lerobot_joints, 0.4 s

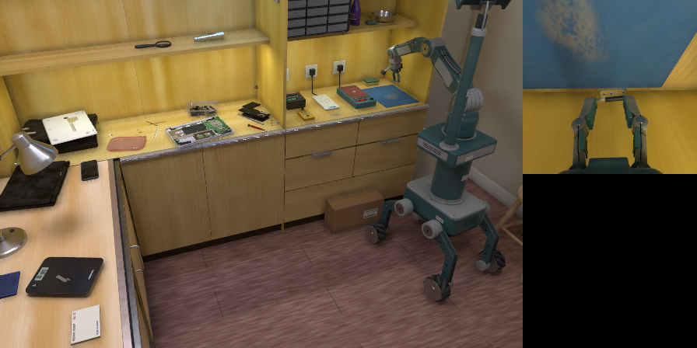R joints 10 57 59 -20 59 92, 684 -176 97, 4 -31 -95, 100 -3 6, 31. Base. Camera -1258 1770 1141, 74 -37 -56, -46 -89 -2
{"j1.pos": 9.9, "j2.pos": 57.2, "j3.pos": 59.2, "j4.pos": -20.3, "j5.pos": 59.3, "j6.pos": 92.1, "grip.pos": 44, "forward.pos": 0.0, "left.pos": 0.0, "turn_left.pos": 0.0}

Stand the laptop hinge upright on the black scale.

{"j1.pos": 6.2, "j2.pos": 38.2, "j3.pos": 89.4, "j4.pos": -27.4, "j5.pos": 46.6, "j6.pos": 89.2, "grip.pos": 36, "forward.pos": 0.0, "left.pos": -0.1, "turn_left.pos": 0.0}
